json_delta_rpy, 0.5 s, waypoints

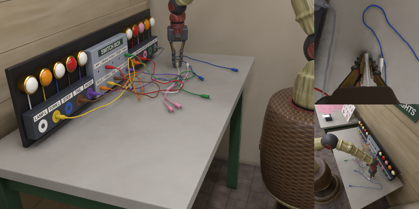R 640 -350 822, 6 -13 -99, -93 -37 -1, 13. Base. Camera 127 1161 1331, 35 -84 -42, -93 -37 -4

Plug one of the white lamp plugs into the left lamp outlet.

{"arm": {"position": {"x": 0.3, "y": 5.9, "z": 47.3}, "rotation": {"roll": 0.0, "pitch": 0.1, "yaw": 1.0}, "grip": 0.05}, "base": {"forward": -0.1, "left": 0.0, "turn_left": 0.0}}
